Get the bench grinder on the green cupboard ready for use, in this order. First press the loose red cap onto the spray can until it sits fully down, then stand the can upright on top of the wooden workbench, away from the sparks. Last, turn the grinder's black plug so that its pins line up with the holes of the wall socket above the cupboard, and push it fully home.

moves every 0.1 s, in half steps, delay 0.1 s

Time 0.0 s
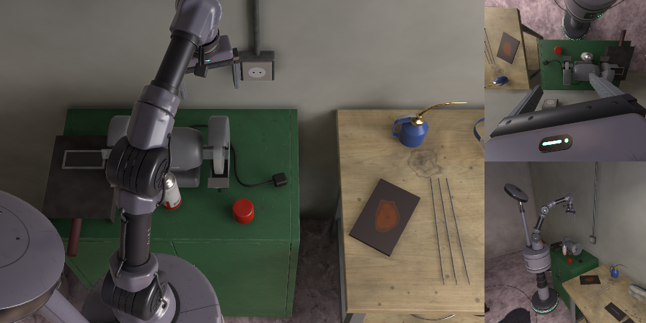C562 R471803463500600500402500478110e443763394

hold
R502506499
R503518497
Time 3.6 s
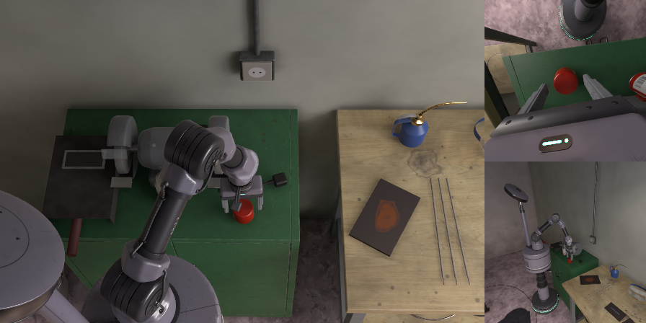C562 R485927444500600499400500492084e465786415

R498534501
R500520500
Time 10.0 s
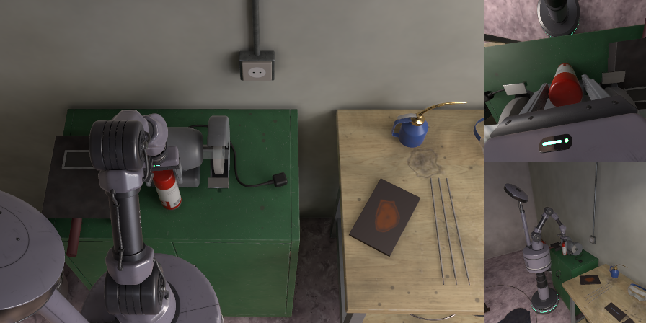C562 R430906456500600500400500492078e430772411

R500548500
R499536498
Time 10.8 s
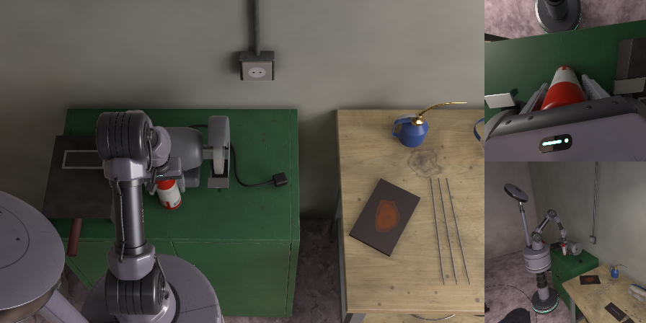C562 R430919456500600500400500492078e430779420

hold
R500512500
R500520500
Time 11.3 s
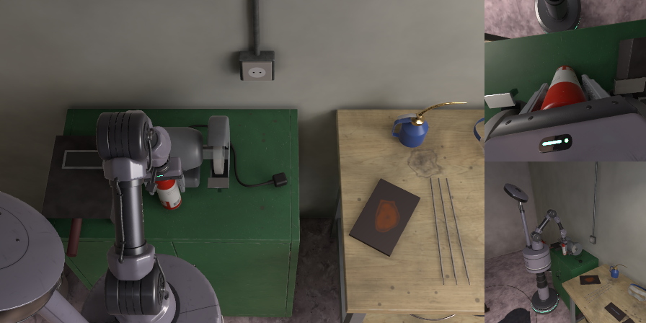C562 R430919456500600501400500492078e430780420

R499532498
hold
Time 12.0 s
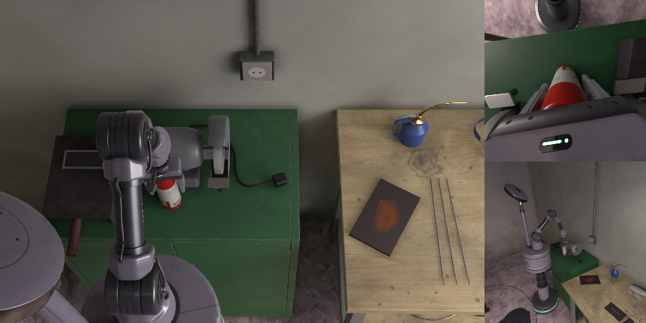C562 R430919456500600500400500492078e430780420

R500494500500500500460
R500496500500500500460
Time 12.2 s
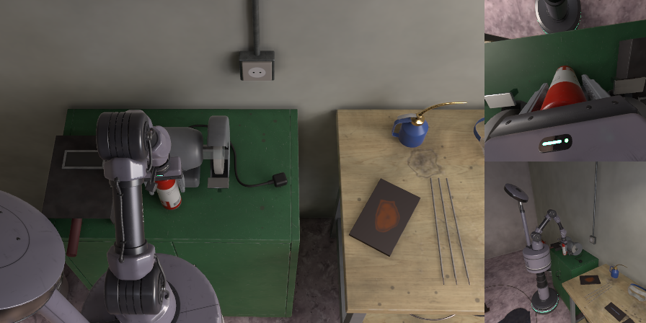C562 R430918456500600500400500492078e430779420

R500498500500500500460
R500498500500500500490
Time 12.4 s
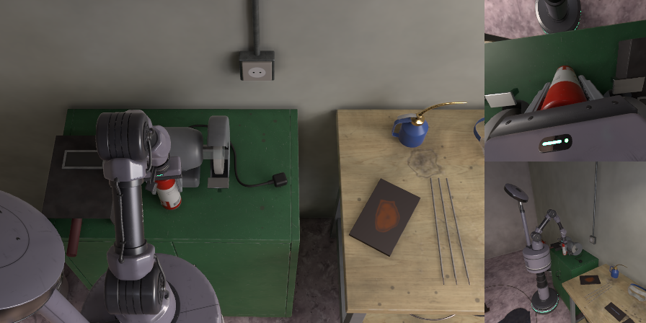C562 R430918456500600500400500492062e430779420

R500498500500500500490
R500498500500500500490
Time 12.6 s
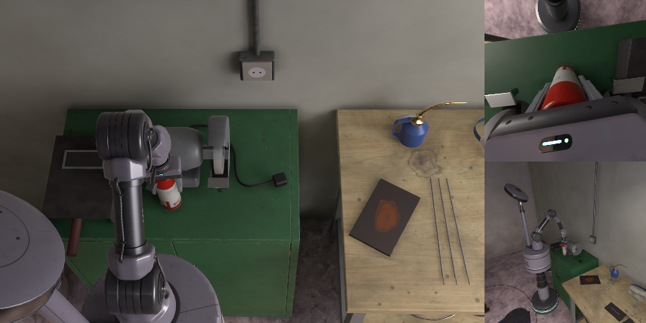C562 R430918456500600500400500492063e430779420

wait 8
R500498500
hold
hold
R500490500
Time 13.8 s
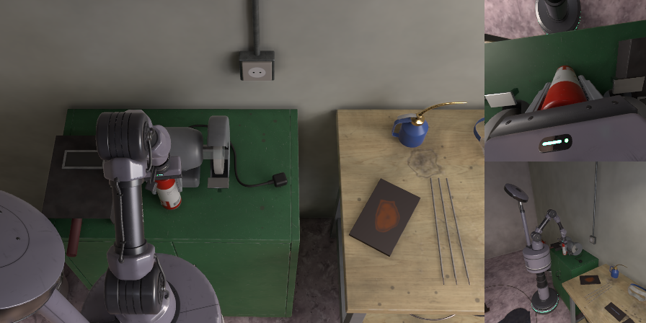C562 R430918456500600500400500492063e430779420

R500480500
R500464500
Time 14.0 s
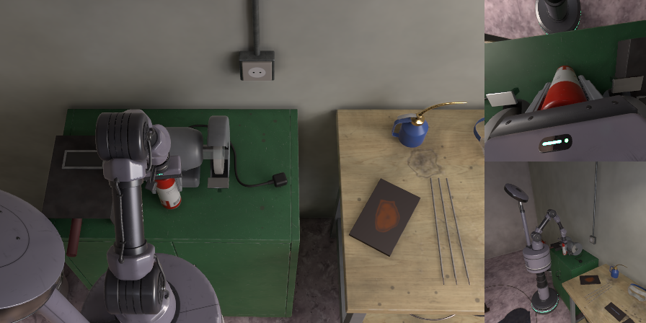C562 R430917456500600500400500492063e430778419

R500448500
R499442498
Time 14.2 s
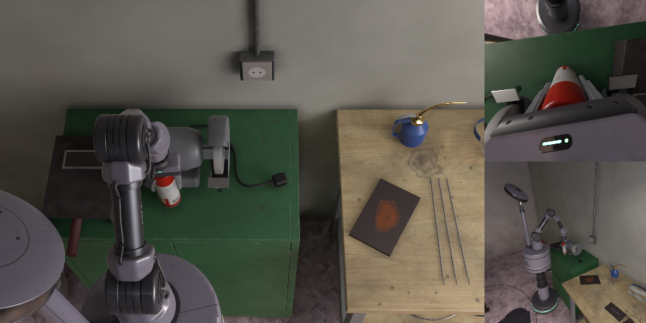C562 R430912456500600500400500492063e430776417

R499446498
R500460500
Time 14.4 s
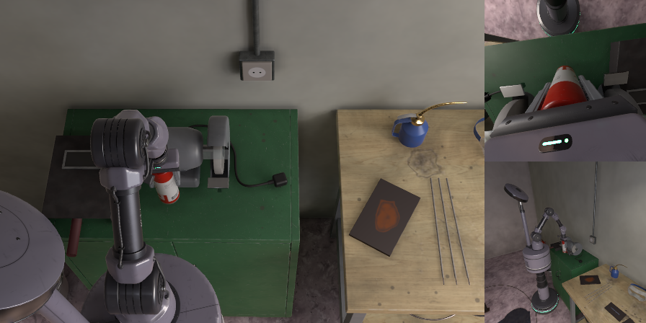C562 R430906456500600500400500492063e430772412

R501476502
R501490502
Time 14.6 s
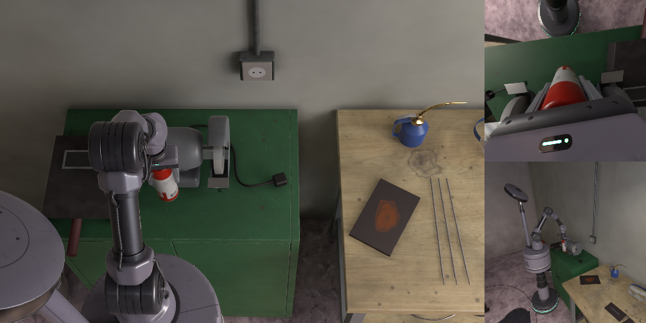C562 R430902456500600500400500492063e429770409

hold
hold
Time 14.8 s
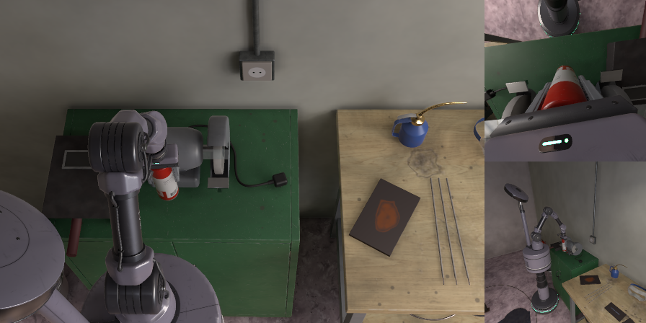C562 R430901456500600500400500492063e429770408

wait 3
R500500500
hold
hold
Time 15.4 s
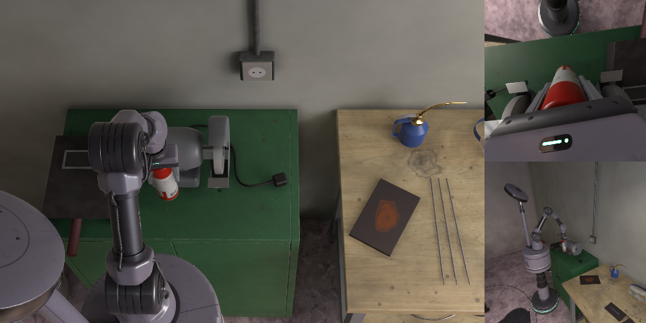C562 R430902456500600500400500492063e429770408

hold
R504494489
R512490477
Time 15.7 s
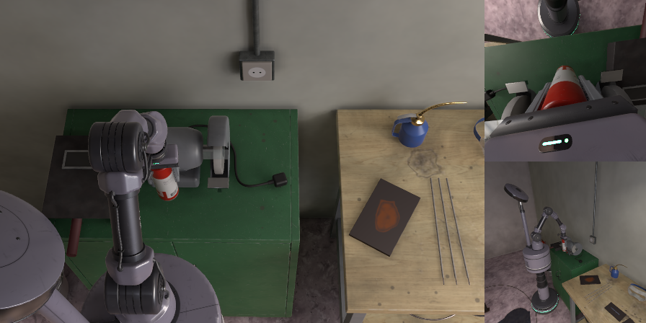C562 R430902456500600500400500492063e429770408

R526484460500498500500
R540480449500496500500
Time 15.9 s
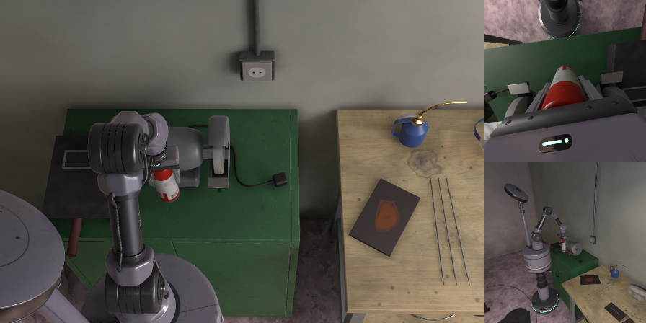C562 R431901454500600500400500492063e430769406

R562482443499494498500
R583486445499490498500
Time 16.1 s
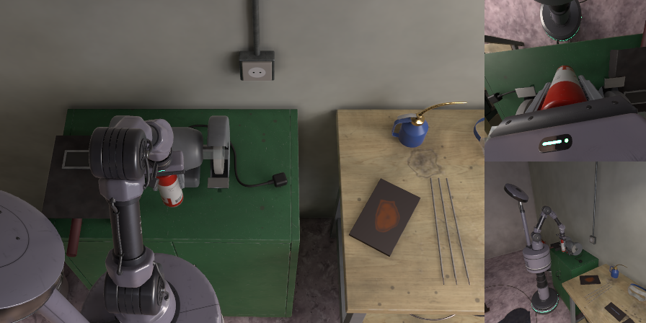C562 R436899448499600501400499491063e432766402

R596494454499490498500
R602500464497490499500
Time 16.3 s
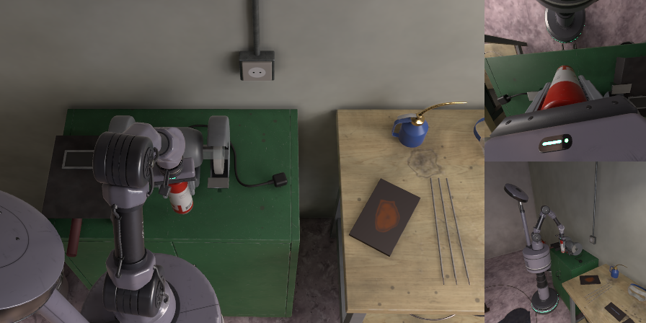C562 R444897442499600501401499487063e436764397

R605502470499488498500
R607504469498488496500
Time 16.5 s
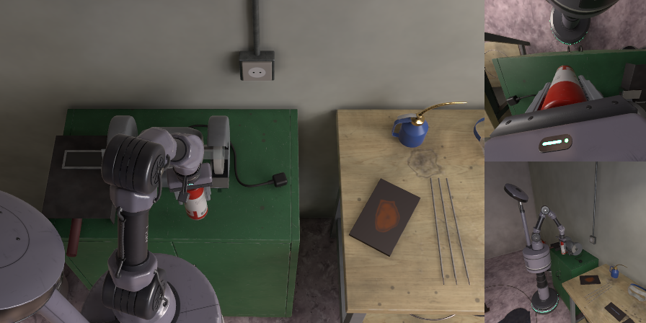C562 R455898438498600500401499483063e441764395

R606504467498488496500
R607504469498488496500
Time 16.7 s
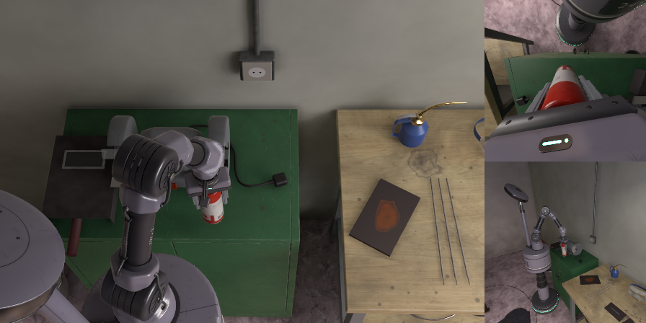C562 R467898435499600500402499479063e447764394

R608504471499488498500
R605504470499488498500
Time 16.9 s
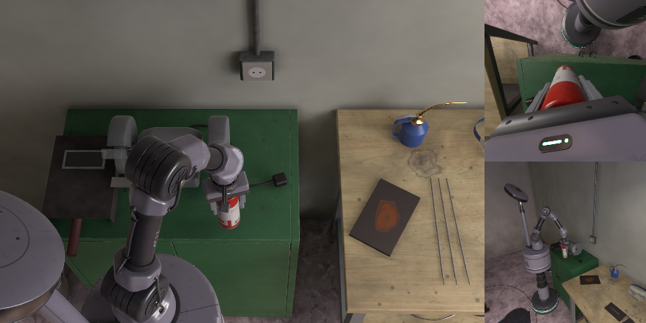C562 R478899432499600500403499474063e453766394

R607502469500488496500
R607502469500488496500
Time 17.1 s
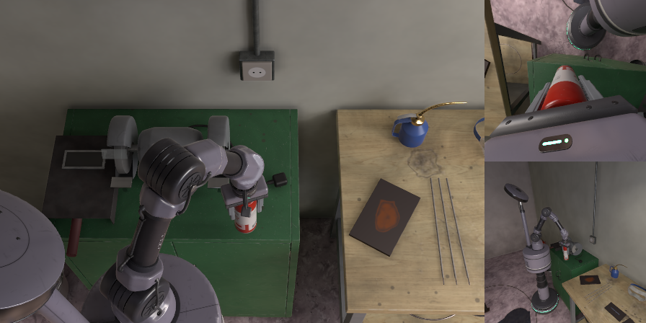C562 R490899428498600500405498470063e459767393

R607504469499488498500
R605504470499488498500
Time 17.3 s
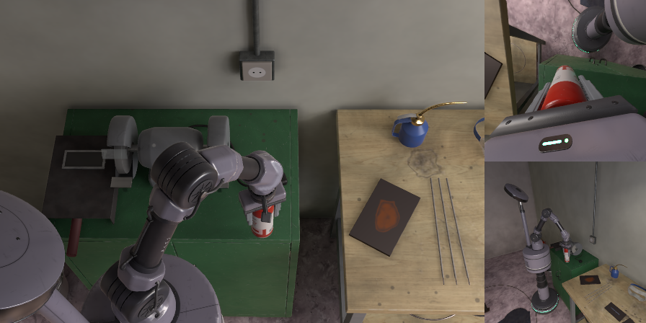C562 R501900425499600500406499465063e465769392

R605502470499488498500
R607502469498488496500
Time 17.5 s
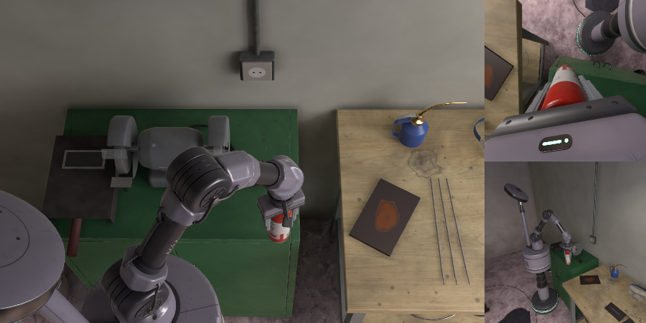C562 R513900422499600500408499461063e471772390

R607504469500490496500
R608504471501490497500
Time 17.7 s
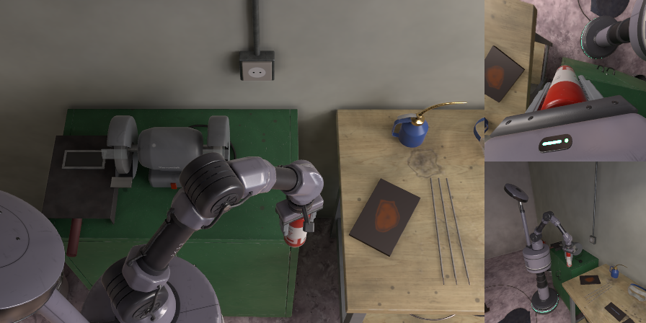C562 R524901418499600500410499457063e477776389

R607504469499488498500
R607504469499488498500
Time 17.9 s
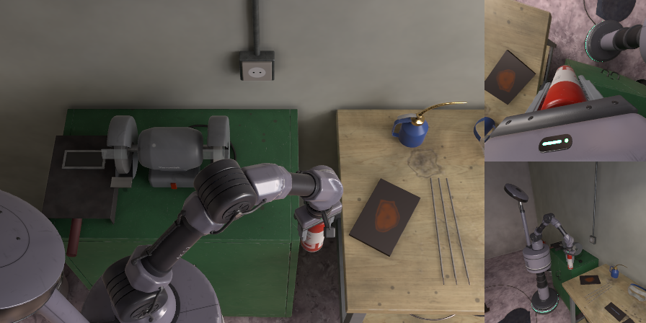C562 R536901415499600500411499454063e483780388

R607504469501488497500
R608502471501488497500
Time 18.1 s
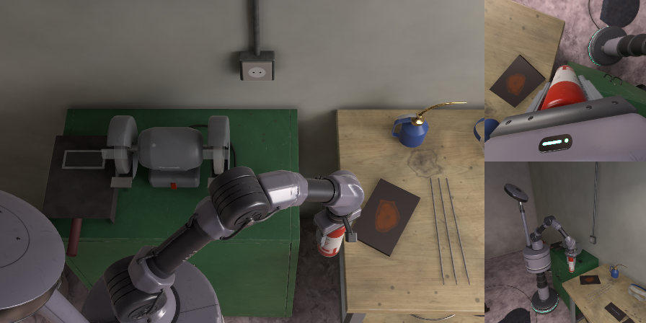C562 R547902412498600500414498450063e490786386

R607504469500488496500
R605506470500488496500
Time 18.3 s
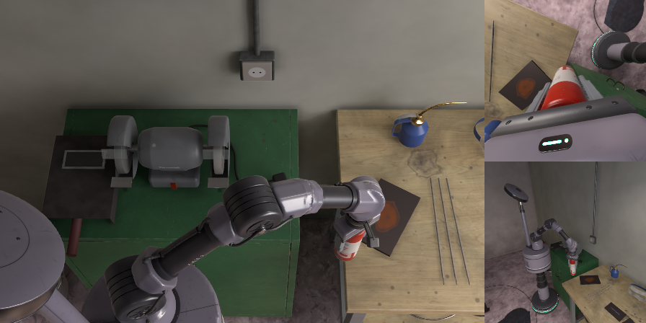C562 R559902409498600500416499446063e496793385

R590518475499490498500
R571532481499492498500
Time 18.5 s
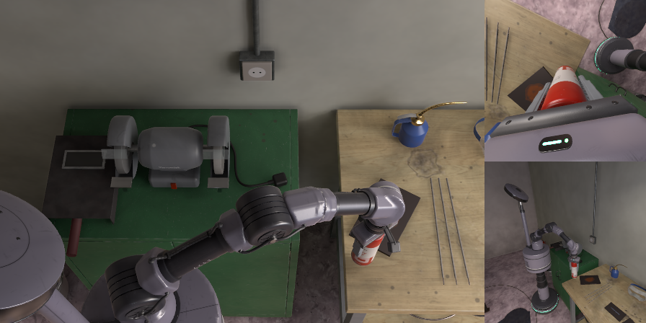C562 R570903405499600500419499442063e502802383

R542546490
R516552497
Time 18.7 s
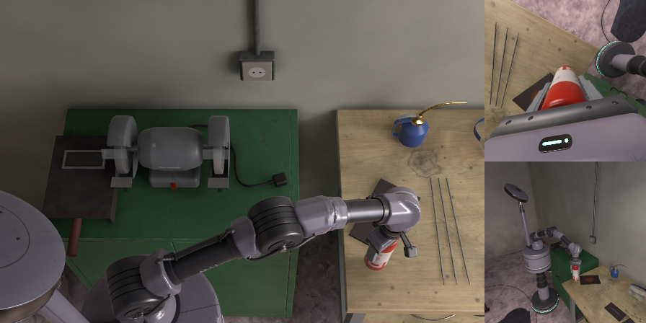C562 R578906403498600500420499439063e507812382

R502544499
R500532500
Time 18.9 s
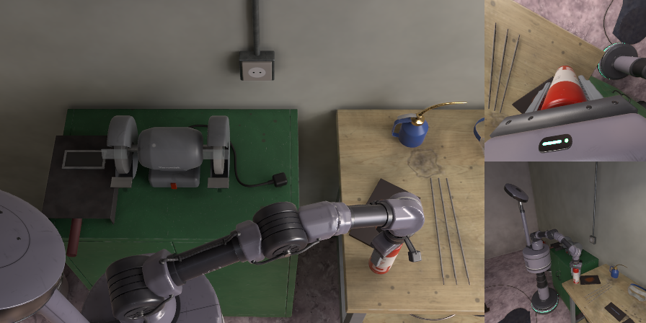C562 R580912402499600500421499439063e508817382

R500524500
R500518500
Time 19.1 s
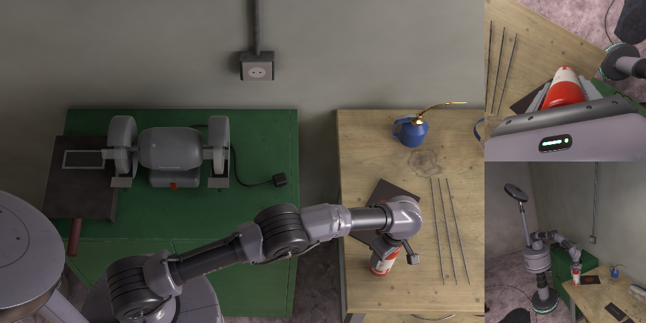C562 R580916402500600500421499439063e509819382

R500510500
R498506501
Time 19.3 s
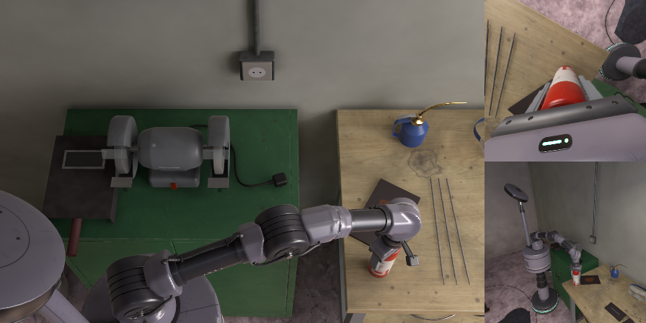C562 R580918402500600500421500439063e509820383

hold
hold
R498506501500500500522
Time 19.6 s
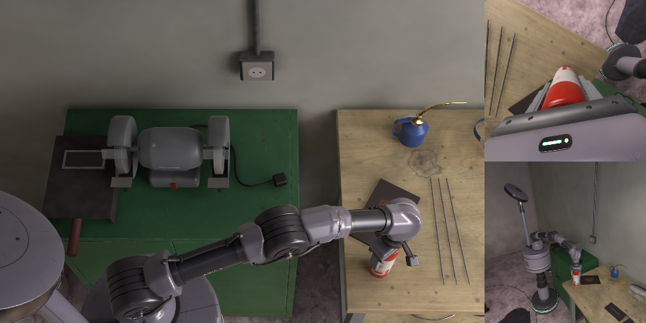C562 R580918402500600500421500439063e509820383

hold
hold
hold
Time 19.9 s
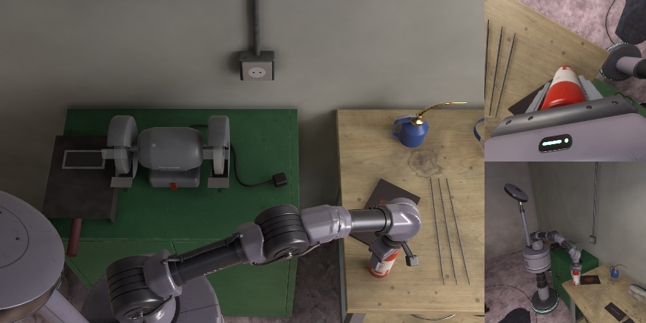C562 R580918402500600500421500439066e509820383

hold
R500502500
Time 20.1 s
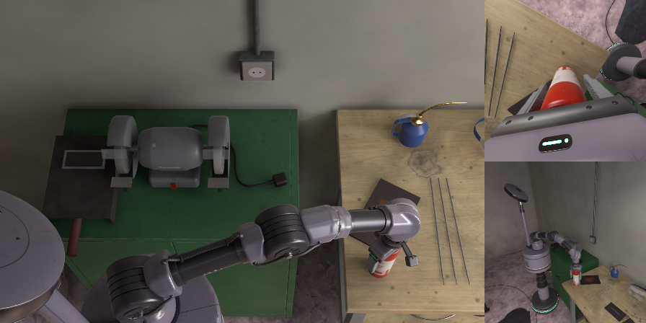C562 R580919402500600500421500439085e509820383

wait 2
R500492500
R500478500
R500456500
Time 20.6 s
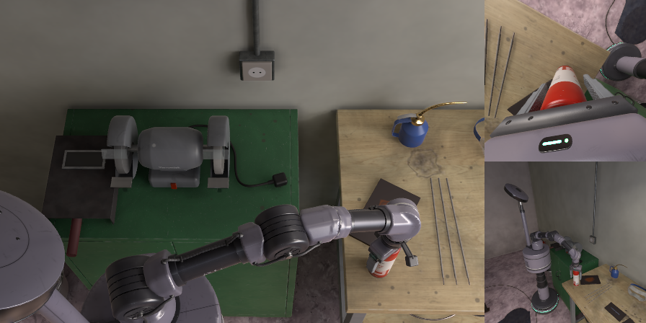C562 R580918402500600500421500439085e509819383

R500434500
R500416500
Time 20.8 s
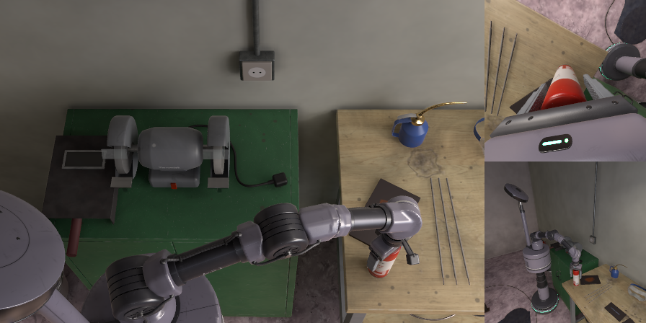C562 R580914402500600500421500439085e508817382

R500404500
R497400503500498500500
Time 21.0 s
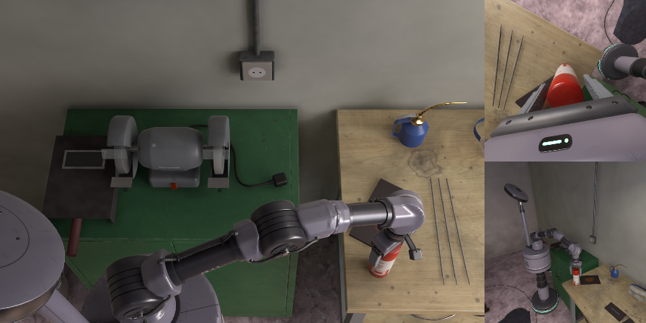C562 R580904402500600500421500439085e507812382

R491406509500494500500
R471430528500486500500
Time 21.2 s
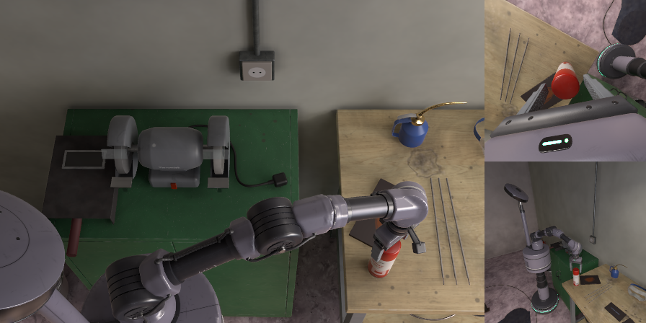C562 R580893403501600500421501438085e505807381

R451458547498476501500
R439484559497470499500
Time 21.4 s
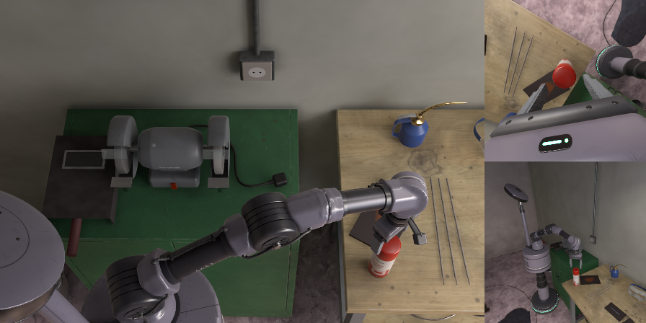C562 R577885405501600500424501435085e502801382

R433500566499466498497
R430514567500464500500
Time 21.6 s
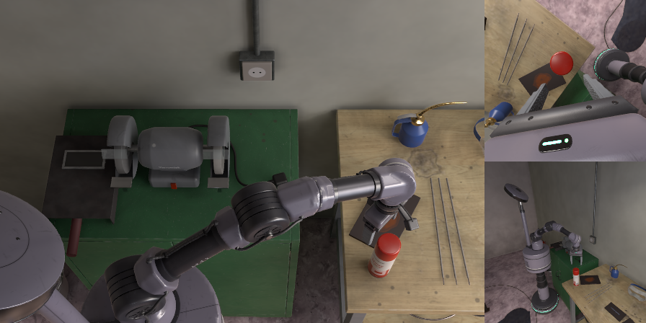C562 R571883412502600499432501427085e497795385

R430524567500466500500
R431532566499468498500
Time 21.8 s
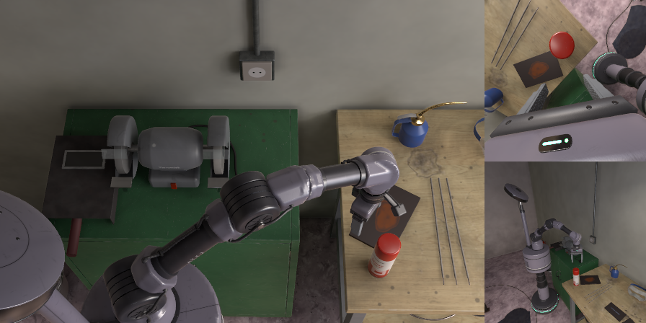C562 R563884419503600499443501418085e492790389

R432536564499468498495
R432538564499468498500
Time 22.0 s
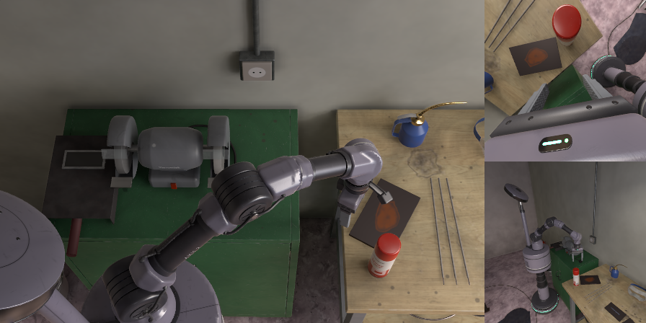C562 R555888427504600499454501411082e488788392

R433538566502468499500
R431538566502468499500
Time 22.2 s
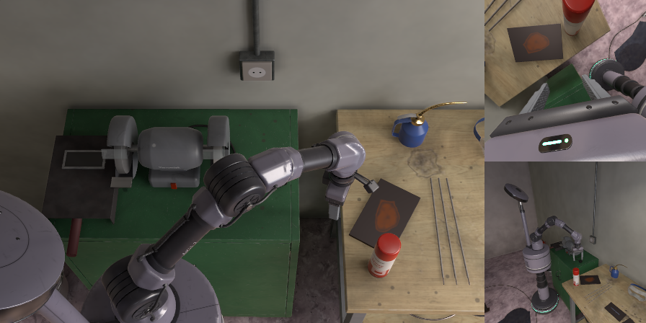C562 R548892433505600499465501406078e485787396

R432538564499468498496
R432538564499468498500
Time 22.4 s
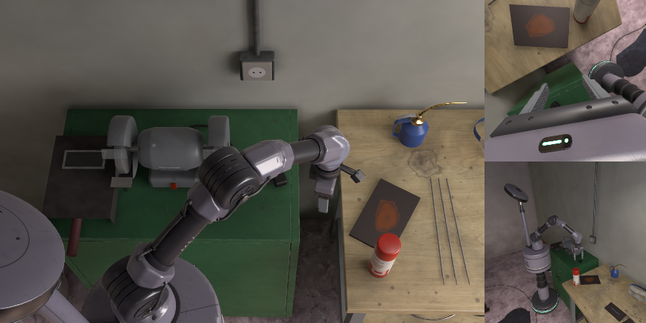C562 R540897441505600500477501403078e482787400

R433538566502468499500
R433538566502468499500
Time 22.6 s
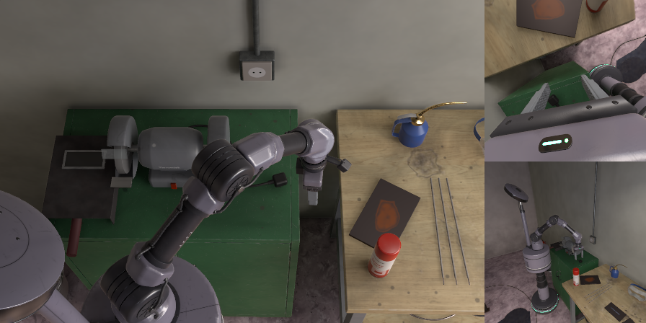C562 R532901448507600499489500401074e479787405

R432540564501470497496
R434542563501470497500
